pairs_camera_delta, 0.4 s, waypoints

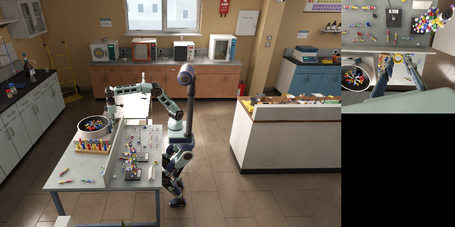R -459 82 1713, -2 86 51, 32 49 -81, 33. Base. Camera 1351, 1 -86 -51

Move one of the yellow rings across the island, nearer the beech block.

position x=-74 y=+125 z=+50 rotation rx=-0.5 ry=+9.0 rz=+5.3 grip=-6
